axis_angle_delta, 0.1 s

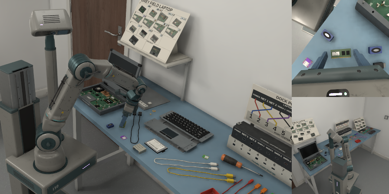R 195 386 29, -27 -16 -95, -51 86 0, 78. Base. Camera 1124 -801 1013, -49 73 -48, 80 59 8

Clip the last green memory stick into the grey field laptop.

position: -0.1 0.1 -1.2; rotation: 0.36 -0.14 -0.92 0.4
base: 0.0 0.0 0.0
